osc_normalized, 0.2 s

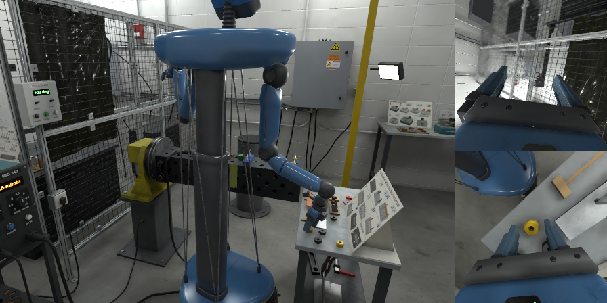R 82 -445 29, 6 24 -97, 96 -28 -1, 54. L 346 676 670, 46 78 -42, -86 50 0, 94. Base. Camera -1107 -709 791, 81 50 -31, 53 -85 1

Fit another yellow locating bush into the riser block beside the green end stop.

[-0.001, 0.001, -0.059, 0.003, -0.005, 0.004, -0.14, 0.000, 0.000, 0.000, 0.000, 0.000, 0.000, -1.00, 0.000, 0.000, 0.000]
